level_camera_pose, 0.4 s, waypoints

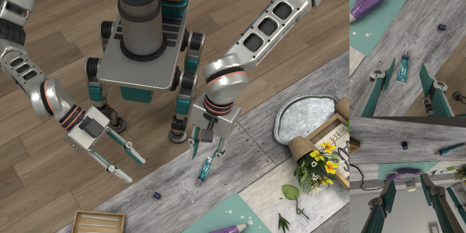R -116 921 424, 70 58 -42, 51 0 86, 46. L 67 909 449, -12 97 -22, -87 0 50, 46. Camera 1042, -1 85 53, 100 1 0
R471730356570558458551500586046 L517727362488597478413500550046

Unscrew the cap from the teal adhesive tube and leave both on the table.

done
